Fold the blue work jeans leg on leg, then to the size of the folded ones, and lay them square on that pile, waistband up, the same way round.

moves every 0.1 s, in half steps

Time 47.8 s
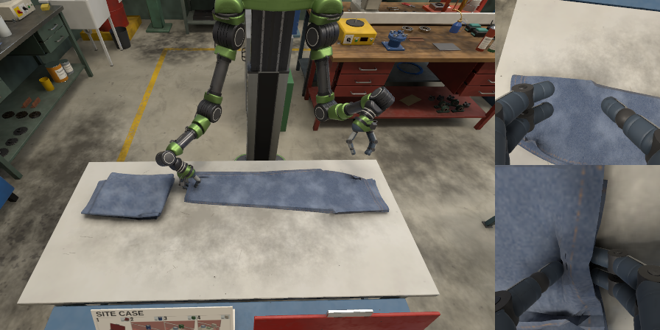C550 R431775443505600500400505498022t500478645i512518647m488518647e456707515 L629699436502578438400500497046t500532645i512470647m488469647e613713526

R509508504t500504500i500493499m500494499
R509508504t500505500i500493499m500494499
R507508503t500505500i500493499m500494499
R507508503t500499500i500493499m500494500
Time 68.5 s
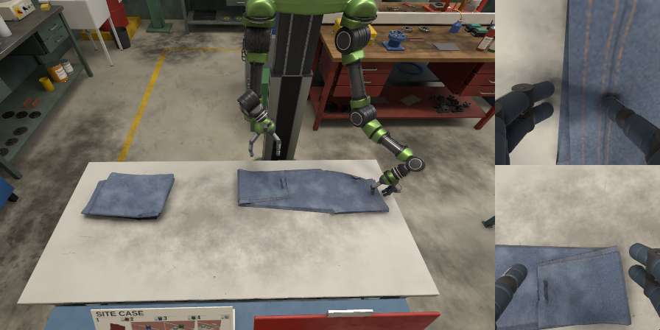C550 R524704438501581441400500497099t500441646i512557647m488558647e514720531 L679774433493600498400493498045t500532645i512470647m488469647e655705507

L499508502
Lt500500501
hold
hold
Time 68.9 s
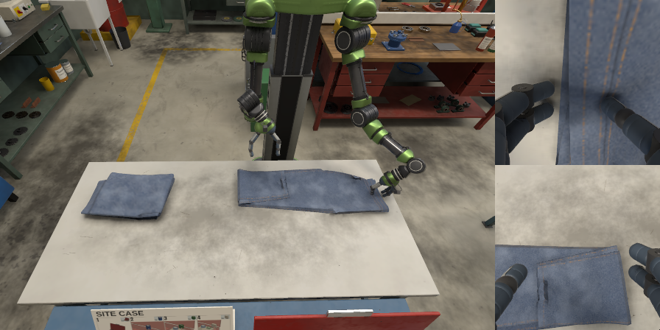C550 R524704438501581441400500497099t500441646i512557647m488558647e514720531 L679775432492600500400492498045t500531646i512470647m488469647e656704505

hold
R499498502 L497506503500500496500t500496500i500504500m500504500
L495508502t500495500i500505500m500505500
L490510503t500495500i500505500m500505500
L492510503501500496500t500495500i500505500m500505500
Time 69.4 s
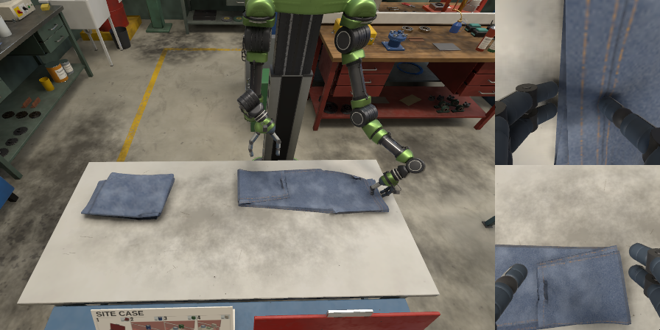C550 R524704438501581441400500497099t500441646i512557647m488558647e514720531 L678775432493600499400493498038t500529645i512474647m488473647e655705506

L492510503t500495500i500505500m500505500
L493510502t500496500i500505500m500505500
L492510503t500501500i500505500m500505500
L492510503i500505500m500505500
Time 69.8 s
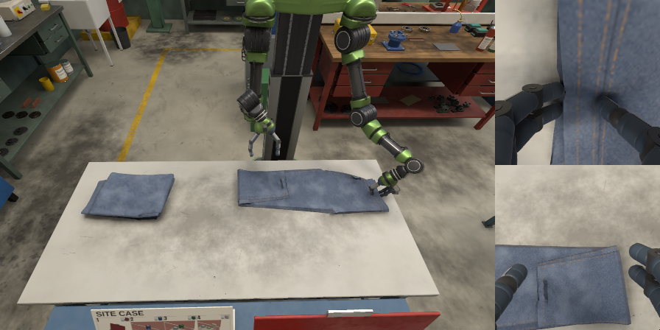C550 R524704438501581441400500497099t500441646i512557647m488558647e514720531 L677775432494600500400494498029t500525645i512479647m488478647e655705506

L492508503t500502501i500505500m500505500
L490508503i500506500m500505500
L490508503i500506500m500506500
L488508504i500507499m500506499
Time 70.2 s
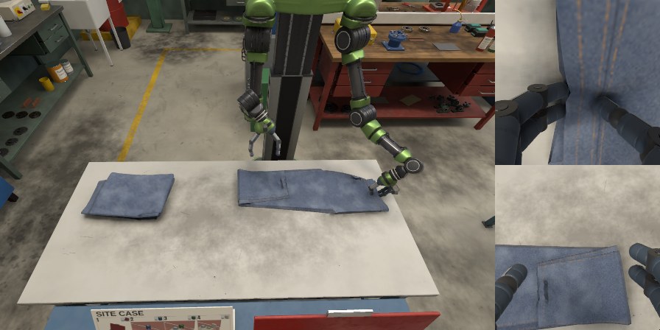C550 R524704438501581441400500497099t500441646i512557647m488558647e514720531 L676775432494600500400494498025t500525644i512483648m488482647e654705506

L488508504i500507499m500507499
L488508504i500507499m500507499
L488508504i500507499
Li500507499m500506499
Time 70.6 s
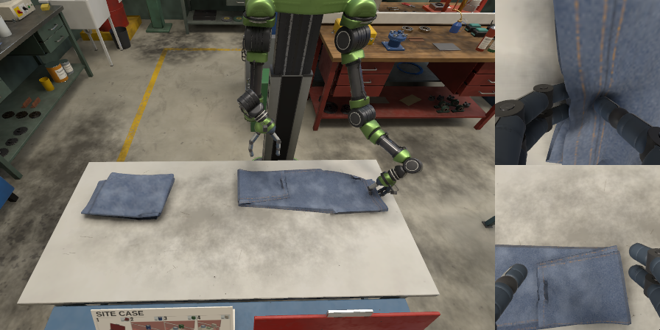C550 R524704438501581441400500497099t500441646i512557647m488558647e514720531 L675775432494600500400494498020t500525645i512487647m488487647e653706507

Li500507499m500506499
L494510504m500506500
L494510504i500506500m500506500
Li500506500m500506500
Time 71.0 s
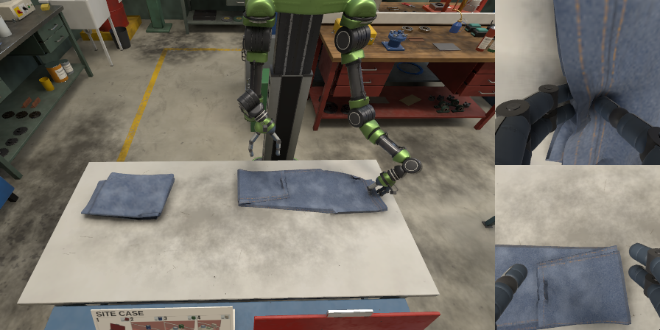C550 R524704438501581441400500497099t500441646i512557647m488558647e514720531 L675775432494600500400494498017t500525645i512492647m488491648e653706507

Li500507499m500507499
Li500507499m500508499
Lt500492498i500508496m500508496
Lt500483495i500514493m500514493
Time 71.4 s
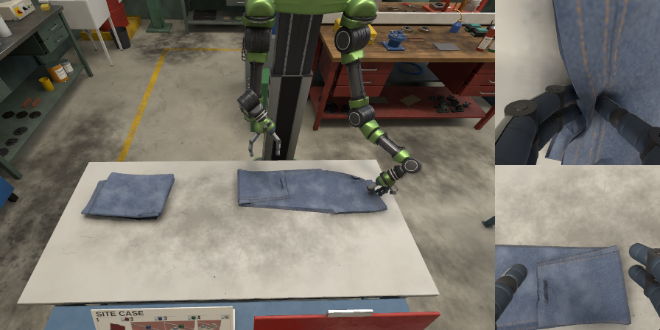C550 R524704438501581441400500497099t500441646i512557647m488558647e514720531 L674775432494600500400494498012t500525645i512497647m488496648e653706507

Lt500476491i500518490m500518490
Lt500479492i500516491m500516491
Li500516491
hold
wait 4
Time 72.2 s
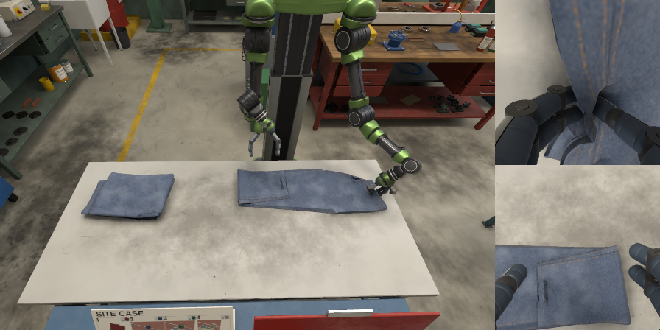C550 R524704438501581441400500497099t500441646i512557647m488558647e514720531 L674775432494600500400494498004t500521643i512499646m488499646e653706507

L498500506497500497500
L498492506493498497500
L496482505491498496500
L495474507489498496500
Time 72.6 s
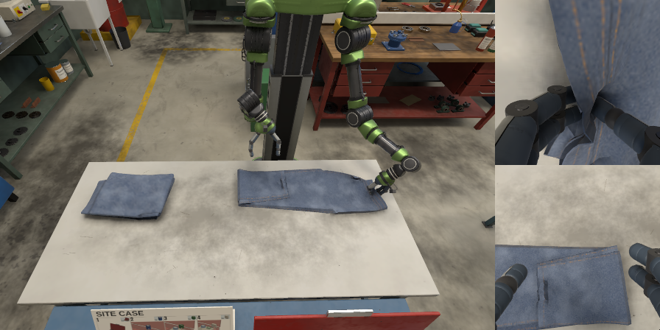C550 R524704438501581441400500497099t500441646i512557647m488558647e514720531 L674774432495600497400495498003t500520643i512499646m488499646e652708509

L492464505485500494500t500482493
L490458505482500495500
L488452504481500495500
L488450504481500495500
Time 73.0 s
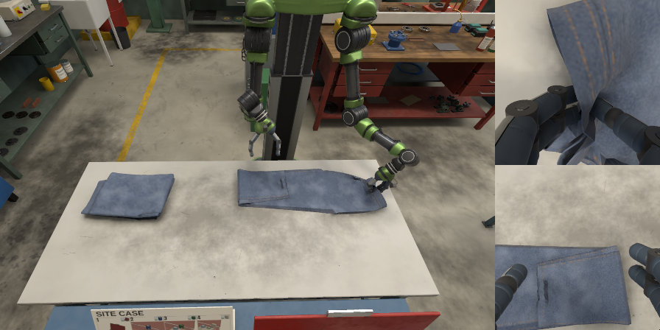C550 R524704438501581441400500497099t500441646i512557647m488558647e514720531 L673767433498599487400498498003t500519643i512499646m488499646e649711515

L485448505481500493500
L481442504481498493500
L478438502482498491500
L473434503482498491500i500516491
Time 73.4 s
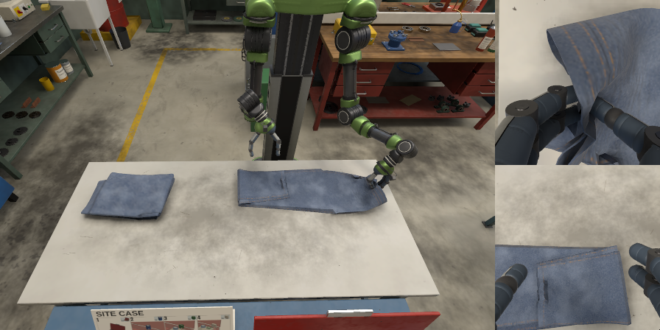C550 R524704438501581441400500497099t500441646i512557647m488558647e514720531 L670760433502598478400501497003t500519643i512499646m488499646e645714520

L469432503483498489500
L464430503485496490500
L459428501485496490500
L456428502485496490500
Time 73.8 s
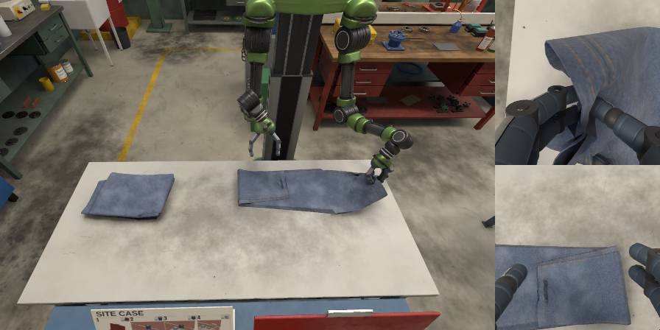C550 R524704438501581441400500497099t500441646i512557647m488558647e514720531 L664747432509595469400508495003t500519643i512499646m488499646e641717525

L452430503483496489500
L452434503485496488500
L448438501487496489500
L448440501492496488500
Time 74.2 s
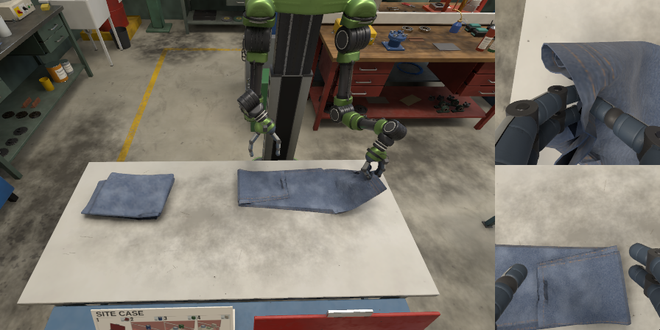C550 R524704438501581441400500497099t500441646i512557647m488558647e514720531 L657737432516591462401514492003t500519643i512499646m488499646e637718529

L446444501496494488500
L444446502496494488500
L442450501498494489500
L442454501498494489500
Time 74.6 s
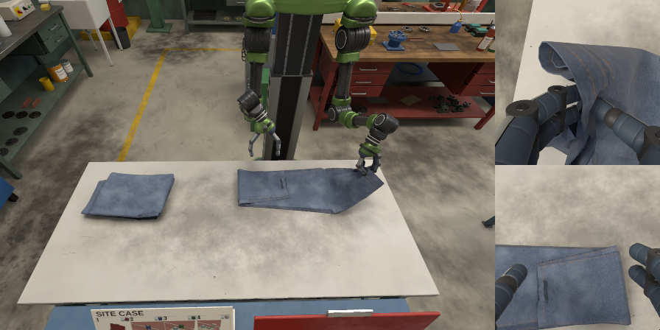C550 R524704438501581441400500497099t500441646i512557647m488558647e514720531 L648729432523589461403520489003t500519643i512499646m488499646e634718529

L442456501498496489500
L442460501497496490500
L444464500497496490500
L448468501499496491500
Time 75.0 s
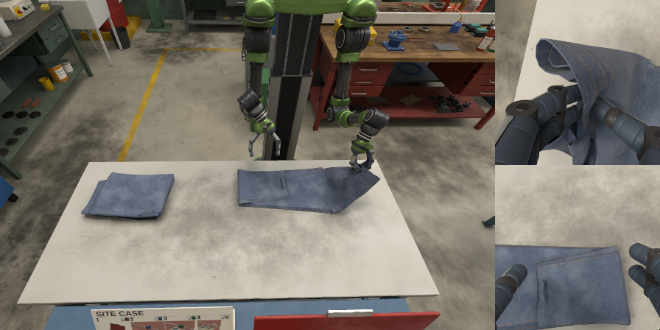C550 R524704438501581441400500497099t500441646i512557647m488558647e514720531 L639723432530587461405526486003t500519643i512499646m488499646e631718527

L452472501498496493500
L456474502498496493500
L461478502498498495500
L465480502498498495500
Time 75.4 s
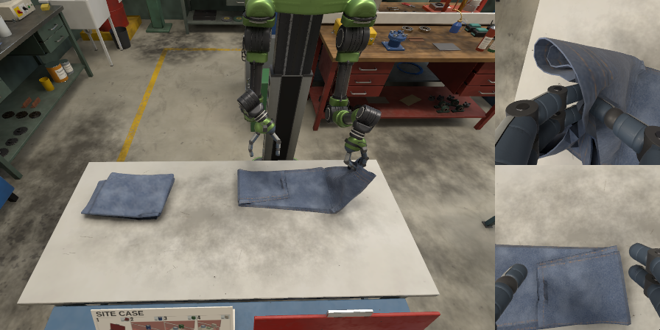C550 R524704438501581441400500497099t500441646i512557647m488558647e514720531 L633719432533586461406530484002t500519643i512499646m488499646e628718526

hold
L487492501
hold
hold
